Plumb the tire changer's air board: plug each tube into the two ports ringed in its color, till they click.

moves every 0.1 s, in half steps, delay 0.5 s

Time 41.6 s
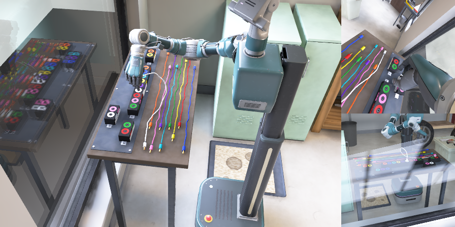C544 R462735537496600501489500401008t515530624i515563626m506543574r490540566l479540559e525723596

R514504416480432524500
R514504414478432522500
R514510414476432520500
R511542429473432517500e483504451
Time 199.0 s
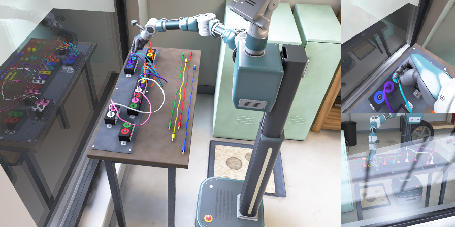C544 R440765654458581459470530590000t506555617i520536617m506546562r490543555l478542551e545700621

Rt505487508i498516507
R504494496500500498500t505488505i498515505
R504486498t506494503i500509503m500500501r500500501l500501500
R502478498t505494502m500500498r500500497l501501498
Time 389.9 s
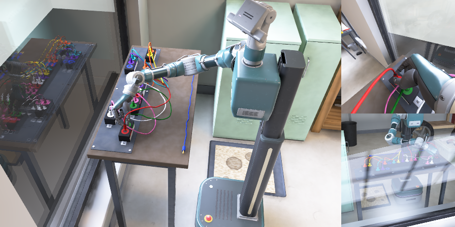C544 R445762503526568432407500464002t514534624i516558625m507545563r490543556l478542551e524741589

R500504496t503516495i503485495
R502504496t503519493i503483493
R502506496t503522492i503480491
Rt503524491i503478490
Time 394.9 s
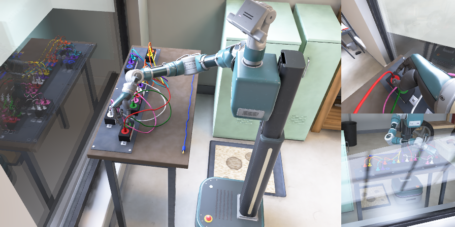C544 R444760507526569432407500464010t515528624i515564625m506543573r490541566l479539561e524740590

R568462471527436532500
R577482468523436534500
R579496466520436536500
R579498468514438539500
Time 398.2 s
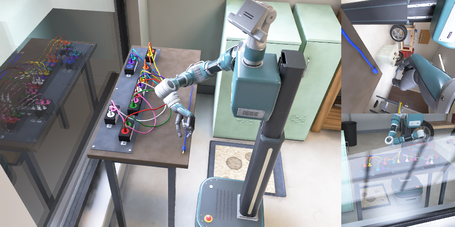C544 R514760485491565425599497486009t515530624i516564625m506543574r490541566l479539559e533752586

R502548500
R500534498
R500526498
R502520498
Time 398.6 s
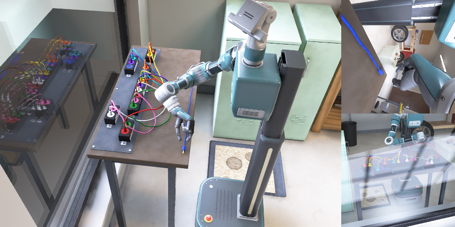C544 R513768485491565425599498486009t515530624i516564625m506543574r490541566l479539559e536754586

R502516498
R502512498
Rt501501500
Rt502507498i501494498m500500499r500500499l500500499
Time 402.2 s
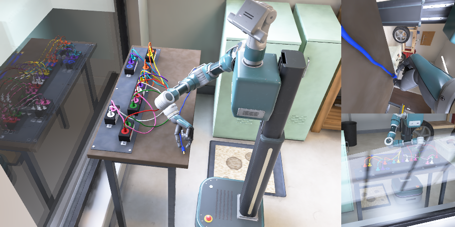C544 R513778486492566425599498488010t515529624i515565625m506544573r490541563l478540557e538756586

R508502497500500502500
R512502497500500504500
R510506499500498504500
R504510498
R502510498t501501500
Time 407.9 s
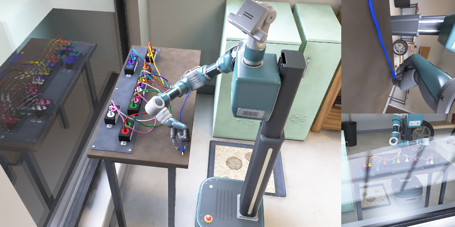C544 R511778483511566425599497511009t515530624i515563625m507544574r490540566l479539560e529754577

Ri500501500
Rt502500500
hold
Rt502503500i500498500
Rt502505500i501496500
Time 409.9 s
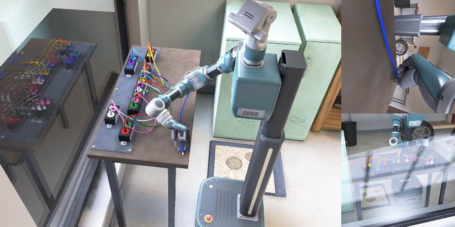C544 R512780483511565425599497512000t514537624i516560626m507544570r490540562l479539556e530755577

R502494498500502500500t504523490m500500497
R504490498500514500500r500501499l500501499
R506488497500528500500t503520492i503475489m500501498
R510490499500542500500t503513496i502483494r499501499l500501499
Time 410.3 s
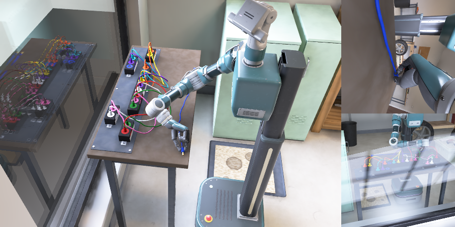C544 R512780483511565425599497512000t514537624i516560626m507544567r490540559l479539553e530755577

R510494499500550500500t502510497i500486495r499501499l500501499e553510549
R510494497500556500500t503511497r500501499
R508494495500558500500i501487495
R510486495500558502500t503515495i502485494r500501500
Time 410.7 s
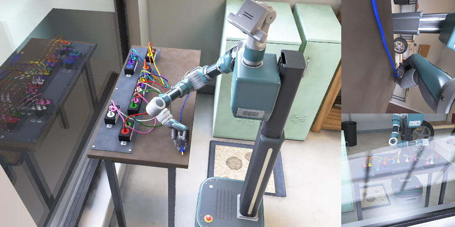C544 R511779483507565424600496506000t514537624i517559626m507545563r490541557l478541552e531755578

R508476495500556502500t503515495i502486495
R498456496500538500500t503514496i502488496
R486444499500518498500
R484456500500506500500t502513496
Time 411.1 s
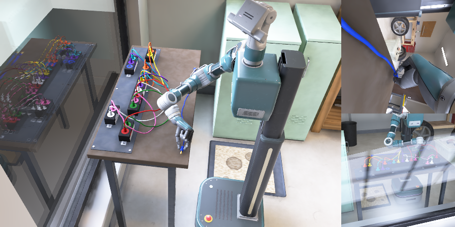C544 R512778483480565427595496470002t514535625i516559626m507545562r490542556l478542551e541757587

hold
hold
hold
hold
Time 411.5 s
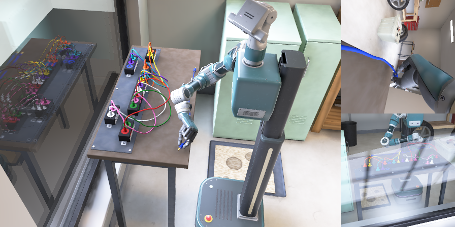C544 R511771483458566437581496442002t515535625i516558626m507545562r490543556l478542551e550759592

hold
hold
hold
hold
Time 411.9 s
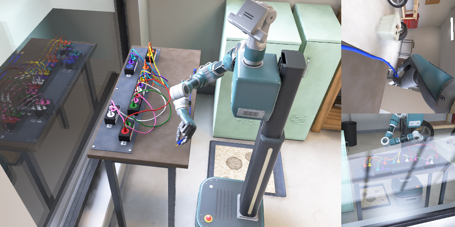C544 R510768483457566438580496440002t515535625i516558626m507545562r490543556l478542551e548757592

hold
R484456498506520495500
R470410497511540489500
R466386497515552487500t501515495i502486495
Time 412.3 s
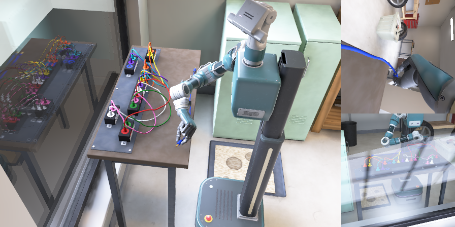C544 R510768483457566438580496440002t515535625i516558626m507545562r490543556l478542551e548757592

R474392499515554485500t501513496i502488496e422472461
R480396502512556483500
R485404510510558481500
R480420526508558479500
R476440545506556479500
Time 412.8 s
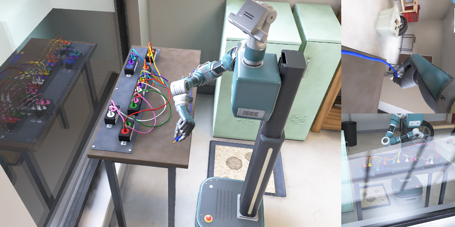C544 R506759484452569446572496430002t515535625i516558626m507545562r490543556l478542551e543755591

R472466561504554480500
R471486569502554480500
R471498571500556478500
R471500571500556478500e515494527
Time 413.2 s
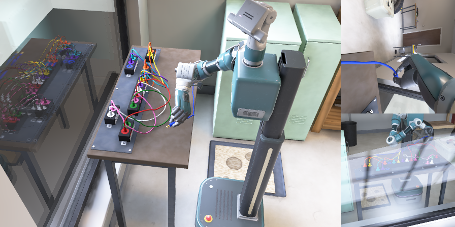C544 R501739486445579474540497408002t514535625i516559626m507545562r490543556l478542551e526748583

R471500569498556480500
R473498569496554480500t502515495i502486495
R475498569492554481500t503517494i503484494
R477498569490554481500t502513496i502488496e524484542
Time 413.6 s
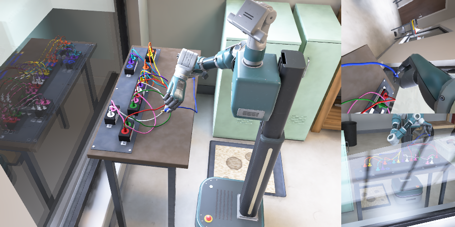C544 R495731498452587496502497400002t514535625i516559626m507545562r490543556l478542551e521741585

R477500569490554483500e527474552
R479498568489554485500e529474549
R481498568487554485500e535472553
R482498568485554485500e539474548
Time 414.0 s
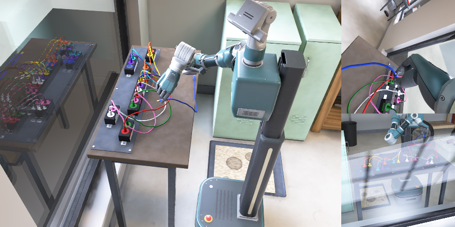C544 R490731514467594511463498407002t514535625i516559626m507545562r490543556l478542551e524740590

R483498570485554487500
R485500570483554490500
R487498570481554492500
R487498570481554494500
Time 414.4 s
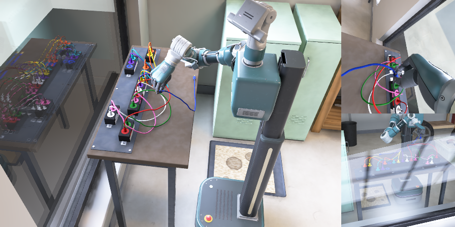C544 R485731528484598513431498428002t514535625i516559626m507545562r490543556l478542551e530736599

R489500569482554496500
R491500569480556498500
R493500571480554500500
R493498571480554502500
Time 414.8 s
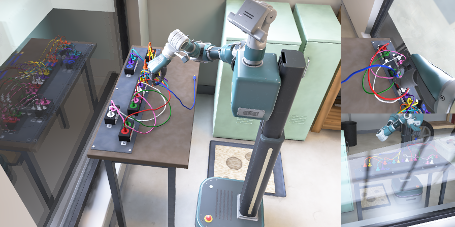C544 R482731543497600505409499459002t514535625i516559626m507545562r490543556l478542551e537733608

R491500571480554504500
R487500572480554506500
R481500574483554508500
R477500575483554510500
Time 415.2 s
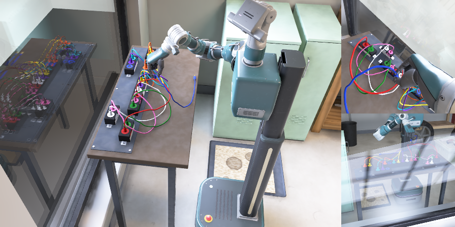C544 R479731557500600490400499497002t514535625i516559626m507545562r490543556l478542551e546733613

R475500575483554512500t502515495i502486495
R475500577483554512500t502513496i502488496
R475500577485554513500
R475500579487554515500t503516495i503485495
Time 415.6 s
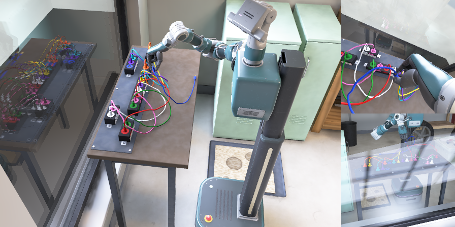C544 R477731572491597477406500534002t514535625i516559626m507545562r490543556l478542551e556734616

R474500579490556517500t503518493i503483493
R472502581492556519500t503521492i503480492
R472508581492554519500t503523491i503478491
R472522579494554521500t504525489i504476489
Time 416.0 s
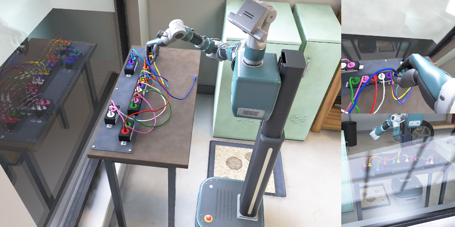C544 R471731587475593472426500567002t514535625i516559626m507545562r490543556l478542551e560736616

R480554558496554520500t504526489i504475489
R489586533500550520500t505526489i504474488
R497598512501534514500
R500590502501518506500
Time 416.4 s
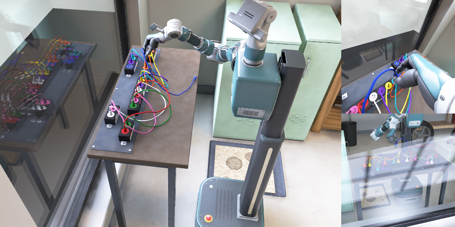C544 R464732604454586478457500590001t514536624i516558626m507545562r490543556l478542551e561739615

R502572498500506502500t505523491i504478491
R502556496t504515495i502485495
R506536497t504512496i502488496
R510522495
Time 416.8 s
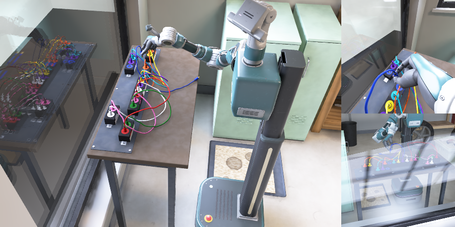C544 R459741618438578495492500600001t513536624i516558626m507545562r490543556l478542551e561747609

R510512495
R510508495t501513496i502486495
R508504497
R506504497
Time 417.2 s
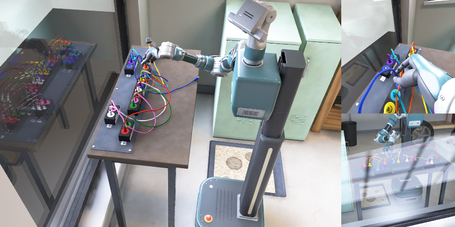C544 R459757619435576500500500600001t514536624i516559626m507545562r490543556l478542551e566754604

R504502498
Rt503514496i503485495
Rt503517494i503483493
Rt503520493i503480492
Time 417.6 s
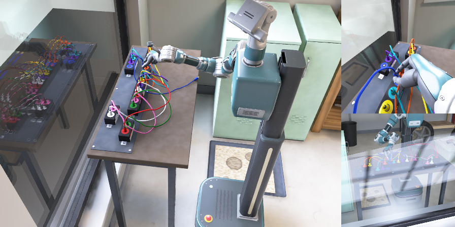C544 R460761619435576500500500600001t515536624i516559626m507545562r490543556l478542551e568755603

Rt502513496i502487496
Ri502487496
R502500498t503517494i503483494
R506506497494500505500t502513496i502486495
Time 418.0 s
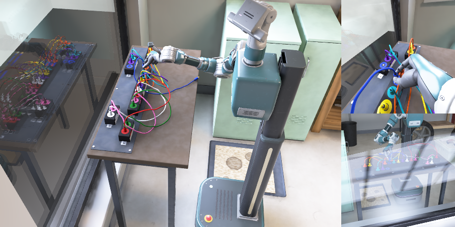C544 R461761619435576500500500600002t514535625i516559626m507545562r490543556l478542551e569755603

R508510499491500507500
R508508499493500507500t502515495i502485494
Rt503518494i503483493
Rt503520493i503480492
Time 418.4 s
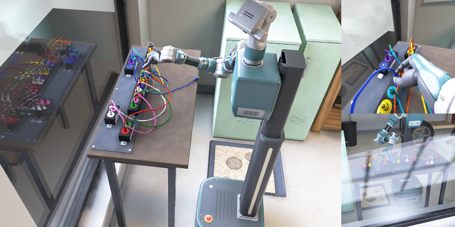C544 R461761619435576500500500600002t514535625i516559626m507545562r490543556l478542551e569755603

Rt504523491i504478491
Rt504525490i505476489
Rt504527489i505474488
hold
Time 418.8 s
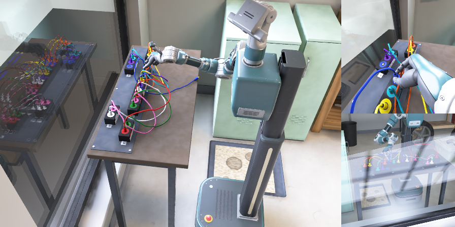C544 R462763619433574497500504600002t514535625i516558626m507545562r490543556l478542551e571756603

R500502498498500500500
R500504498
R500504500498500502500
R500506500
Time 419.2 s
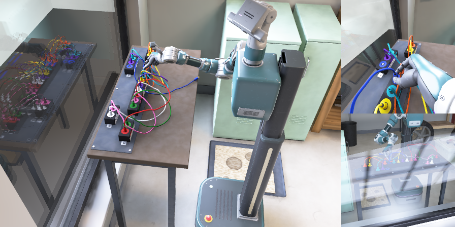C544 R462763619432574497500504600001t514536624i516558626m507545562r490543556l478542551e572756603

hold
R500506500
R500506500
R502506500
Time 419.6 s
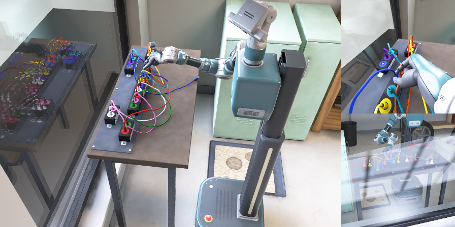C544 R462763619432574497500505600001t513536624i516558626m507545562r490543556l478542551e572757602

R502506498
R502506498
R502506498
R502506500
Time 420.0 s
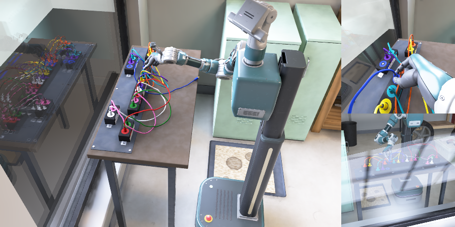C544 R461764619432573496500505600001t513535624i517557626m507545562r490543556l478542551e572757602

R500508500
R500508500
R502510498
R502512500
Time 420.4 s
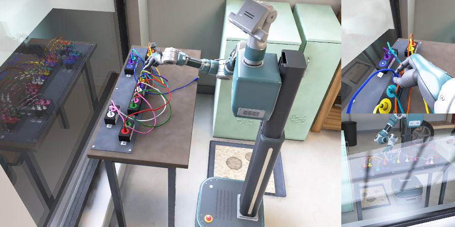C544 R461765619432573496500505600001t513535625i517557626m507545562r490543556l478542551e572757602

R502514500
R500516500
hold
R500510498
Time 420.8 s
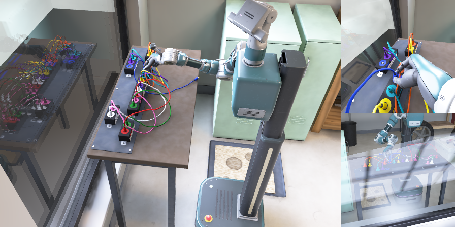C544 R461765619432573496500505600001t513535625i517557626m507545562r490543556l478542551e572757602

hold
hold
R500512498t506537481i507465480
R500514498t507541478i508462477
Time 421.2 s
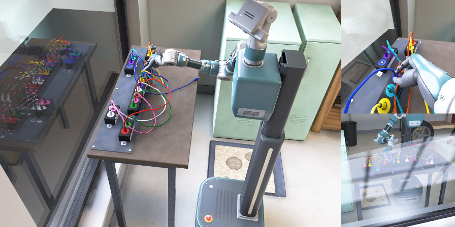C544 R461766619431573496500505600001t514535625i517557626m507545562r490543556l478542551e573758601

R500518498t507541477i508462476
R500520498
R500524498i508461476
R500530496
R498534496
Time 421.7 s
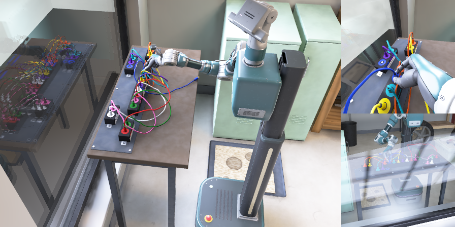C544 R461767619431573497500505600001t514535625i517557626m507545562r490543556l478542551e573758601

R498530496
R498532496
hold
R498530496497500494500
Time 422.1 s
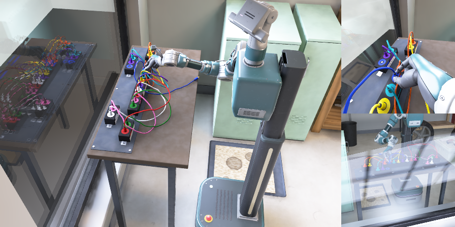C544 R462767619431572497500504600000t514536624i516557626m507545562r490543556l478542551e573758601

hold
hold
R498514496t505539479e499498506
R500502498t504530486i505469484m500500502r500499502l500499501
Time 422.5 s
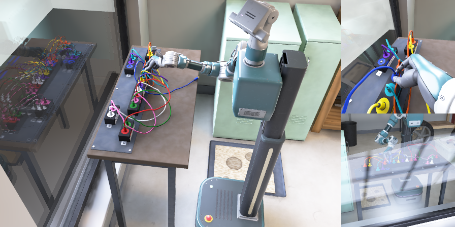C544 R462769619430572497500504600000t515537624i517558626m507545562r490543556l478542551e574759600

R500500498t501510496i501489495m500498506r500499504l501498505
R500500496t501496500i499504499m500497508r500498508l500499506
R500498496t501494500i499506500m499499508r500499505l501498507
R502494496t501494500i499506500
R506484497i498504500m500500502r500500502
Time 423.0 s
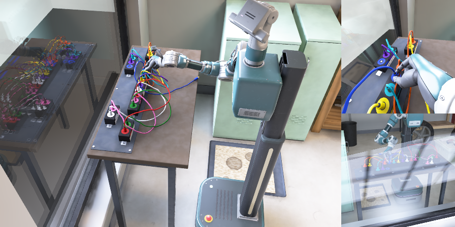C544 R462768619431572497500505600000t515537624i517558626m507545562r490543556l478542551e574759601

R512474499t500499500i498504500m500500502
R522460502r500500502
R528446501
R520432500502498496500t500501500r500499501e495472527
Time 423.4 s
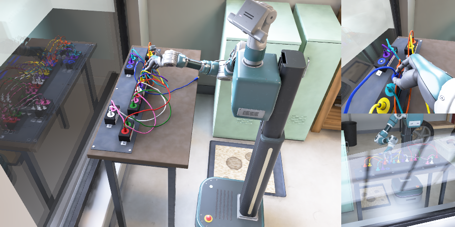C544 R461768619432573496500505600005t515532624i516561625m506543572r490541563l478539558e573758601

R508424499501494488500i500500501e471462533
R500412500502490478500i500498500e450448539
R502406498501486470500e440438540
R520410496503482466500
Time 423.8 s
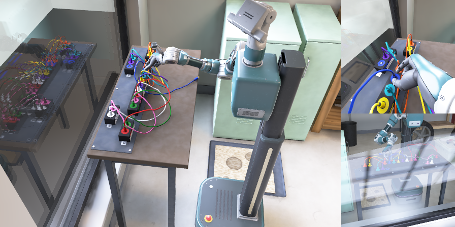C544 R464763619432573496500505600009t515530624i515564625m506543574r490541565l479539559e574757603

R540428494505482465500
R558456494507482465500
R562478494507482467500e520450536
R536492499507482467500e511442535
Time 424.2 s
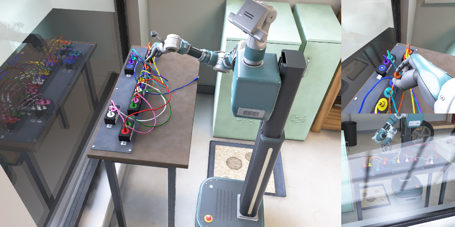C544 R466747619440580494496505600008t515530624i515564626m506543574r490540566l479539559e569750609

R508496503509484467500e491438529
R516498500511482465500e499434528
R546500494511482467500e525430532
R567498491511482469500e543428532
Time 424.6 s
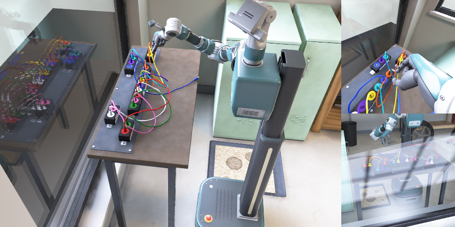C544 R475735619463592491484504599008t515530624i515564625m506543574r490540566l479539559e562738616

R569498489513482469500e541432526
R561498488515482468500e528446517
R551498487515482468500e524446516
R547500487515484468500e519438514
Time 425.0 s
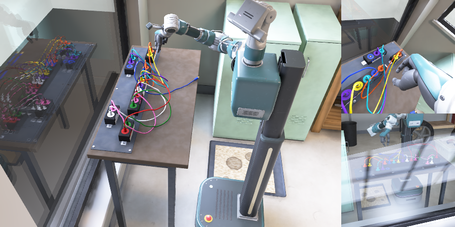C544 R481735619487599494473502596008t515530624i515564625m506543574r490540566l479539559e563726622

R547500489515484470500e523430514
R545500492514486475500e519442508
R539500492512488479500e517452506
R535500493510488483500e515458505
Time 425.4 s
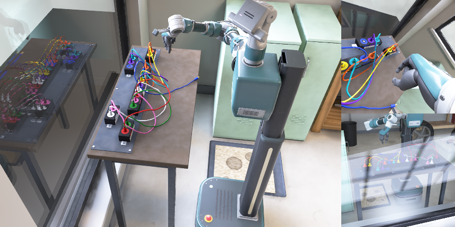C544 R495735618509600504461500592008t515530624i515564625m506543574r490540566l479539559e571713628

R533500493510490483500
R533502493511490485500
R533502491511490485500
R533500491511492487500e512468501
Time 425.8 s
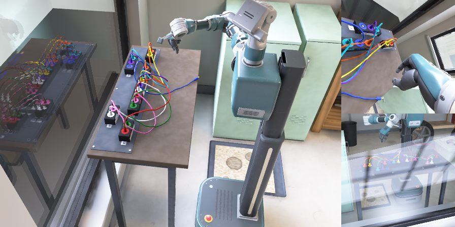C544 R505735617527595516452499587008t515530624i515564625m506543574r490540566l479539559e574701630

R535502491511492485500
R541510492512490483500e514464497
R548514493514488481500e516450496
R545534492518486478500e498460496
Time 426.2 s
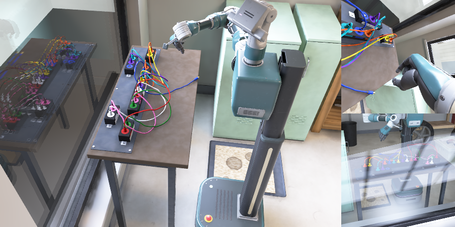C544 R511735616536590525445499583008t515530624i515564625m506543574r490540566l479539559e576695630

R539562490522484476500e469480495
R529590491522484476500e447504497
R521604492518486480500e437526496
R523604492513490487500e452546499
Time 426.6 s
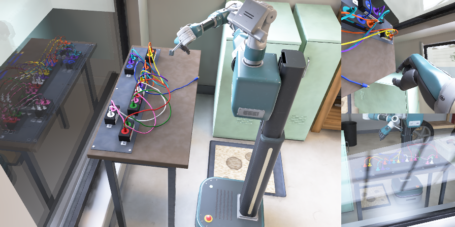C544 R519736615543583535439498579008t515530624i515564625m506543574r490540566l479539559e578688630

R529596491e478558502
R532578495e500554504
R526560495e504540504
R516536494
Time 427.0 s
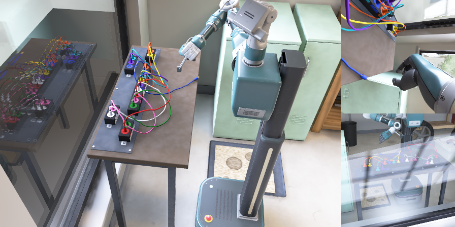C544 R526749615551570551431498572008t515530624i515564625m506543574r490540566l479539559e572683629

R508516495
hold
hold
hold
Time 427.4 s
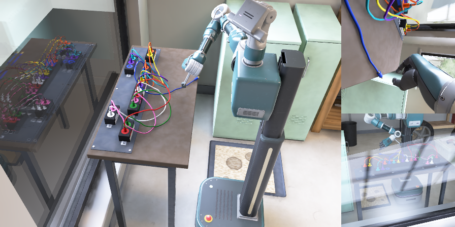C544 R532767614552566555428498570008t515530624i515564625m506543574r490540566l479539559e565692629

hold
R500498498
hold
R500498498
